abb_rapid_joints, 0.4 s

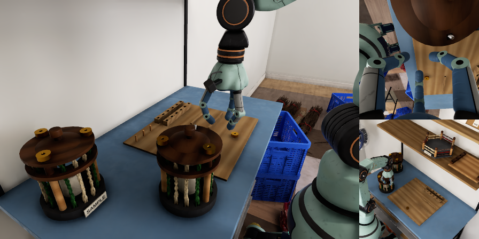R joints -17 -20 127 -3 62 54, 253 73 997, 0 1 -100, 81 -58 -1, 42, tips 0 -29 146, 25 15 146, -25 15 147. Torso joints 154. Base. Camera 103 558 1258, 44 -77 -47, -87 -50 0
MoveAbsJ [-16.8,-20.4,127.3,-3.2,62.2,53.5], vmax, fine, tool0;
g_MoveTo 41.8;
Set_thumb [0.0,-28.7,146.4];
Set_index [25.1,14.8,146.2];
Set_middle [-24.8,14.6,146.8];
Set_torso [154.3];
Set_base [0.0,0.0,0.0];

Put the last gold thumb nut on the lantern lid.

MoveAbsJ [-0.3,-18.4,132.2,-0.1,54.7,6.8], vmax, fine, tool0;
g_MoveTo 42.4;
Set_thumb [0.0,-28.8,146.4];
Set_index [25.1,14.6,146.2];
Set_middle [-25.0,14.6,146.8];
